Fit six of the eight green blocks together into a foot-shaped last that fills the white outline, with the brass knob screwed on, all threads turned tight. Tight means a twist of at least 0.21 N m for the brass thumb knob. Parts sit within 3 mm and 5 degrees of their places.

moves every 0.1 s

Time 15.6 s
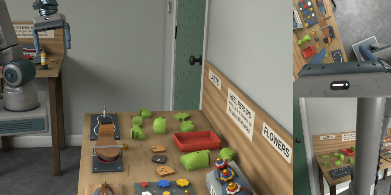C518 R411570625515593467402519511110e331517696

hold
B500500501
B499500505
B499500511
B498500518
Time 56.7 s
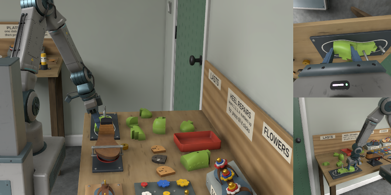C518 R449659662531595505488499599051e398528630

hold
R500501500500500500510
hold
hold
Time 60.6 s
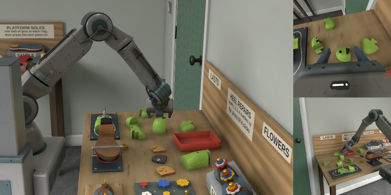C518 R514650665504568573600499496077e454544607

R501534501
R499527500
R499517500
R500508499
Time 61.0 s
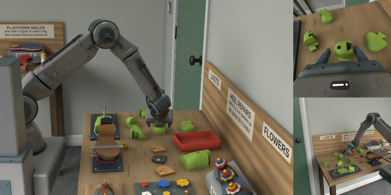C518 R514660665504568573600499496077e459550608

hold
R500500500
R499500500500500500464
hold
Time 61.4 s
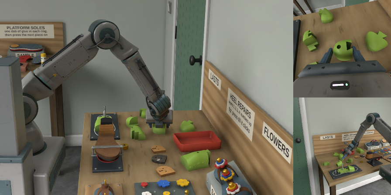C518 R514660665504568573600498496055e460551608

R500500500
hold
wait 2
R500489500
R500476500
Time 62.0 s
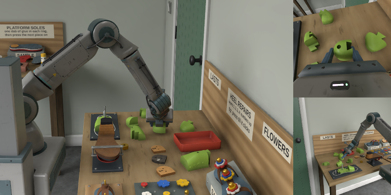C518 R514657665504568573600498496055e459550608

R499461501500499500500
R497453502500496500500
R491455505501486500500
R485464506501476500500
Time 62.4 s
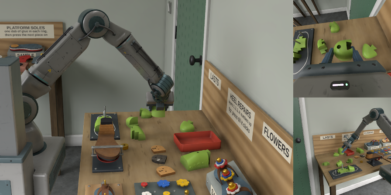C518 R511639666494568573599498510055e452541606

R480478507500468500500
R476489508500464501500
R474496508500461501500
R474499507500460501500
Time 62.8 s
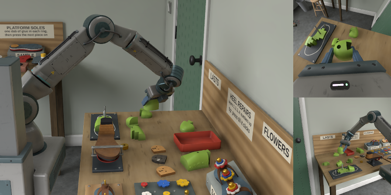C518 R501634669457568559580499560055e455547610

R474500506500460501500
R475500505500460500500
R476500504500460500500
R478500503500460501500
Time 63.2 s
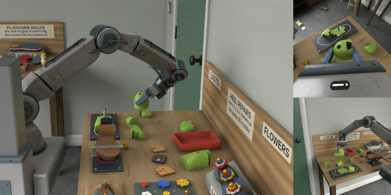C518 R490634671431569524532499595055e460557619

R479500504500460501500
R480500504500460500500
R480500503500460500500
R481500503499460500500
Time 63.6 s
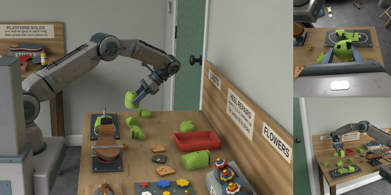C518 R482635672430569481473499596055e458567631

R483500503499460500500
R484500504500460500500
R485500505500460500500
R486499506499460500500
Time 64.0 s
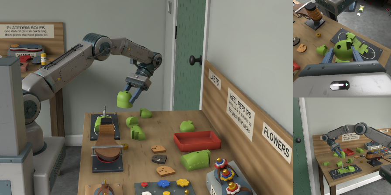C518 R476635674453568444423500564055e449569643

R487499506499460500500
R487499507500460500500
R488499508500460500500
R488499510500460500500e471477504
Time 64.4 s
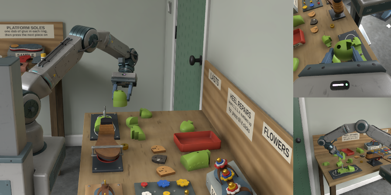C518 R470635677493568427400500510055e436563649

R488500511500460500500
R488499512501460499500
R487499513501460499500
R487499514500460500500
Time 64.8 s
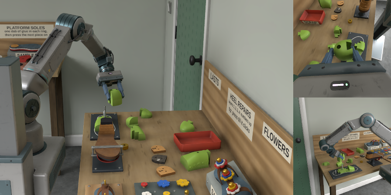C518 R465635682536568436413501451055e424552648

R487499515500461500500
R486499516500461500500
R485499516500460500500e483475481
R484500517501460500500
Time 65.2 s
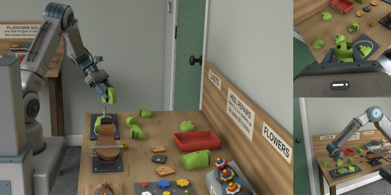C518 R459635689566568468455501411055e414541642

R484503516501462501500
R483507516500465500500
R485515514500470500500
R488523511500476500500
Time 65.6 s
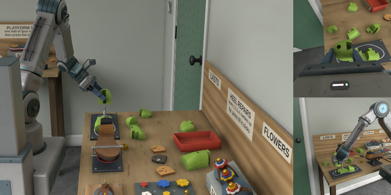C518 R453640696573568503503502400055e409534636

R493526506500485501500
R496525502500493501500
R499516500
R500506500
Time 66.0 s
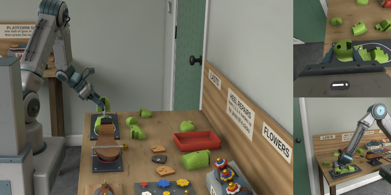C518 R451648697572568510513501401055e409537640

hold
hold
hold
R502502500499501499500
R503505501
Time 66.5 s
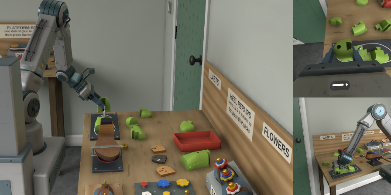C518 R452649697573568509512501401055e410538640

R502510501499501500500
R501512500e506509508
R500512500
R500511500
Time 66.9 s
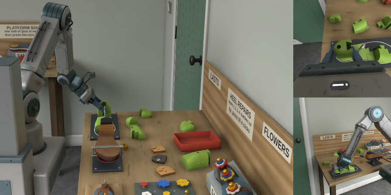C518 R452654697573568508511500401055e411541643

R500511499
R501510499
R501507499
R500503499
